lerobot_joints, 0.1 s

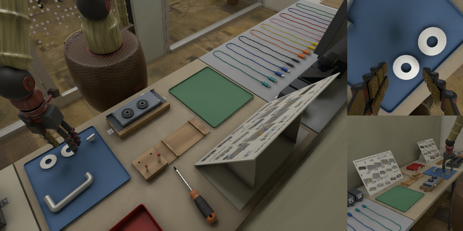R joints 59 0 55 83 1 42 -1, 298 -442 874, 1 1 -100, -86 -51 -1, 63. Torso joints 185. Base. Camera 826 -517 1479, -39 50 -77, 80 60 -1
{"j1.pos": 59.2, "j2.pos": 0.4, "j3.pos": 54.8, "j4.pos": 82.9, "j5.pos": 1.1, "j6.pos": 42.2, "j7.pos": -0.6, "grip.pos": 47, "t1.pos": 184.9, "forward.pos": 0.0, "left.pos": 0.0, "turn_left.pos": 0.0}

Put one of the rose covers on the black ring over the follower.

{"j1.pos": 59.2, "j2.pos": 0.8, "j3.pos": 55.3, "j4.pos": 82.8, "j5.pos": 0.5, "j6.pos": 41.0, "j7.pos": -0.3, "grip.pos": 47, "t1.pos": 184.9, "forward.pos": -0.1, "left.pos": 0.0, "turn_left.pos": 0.0}
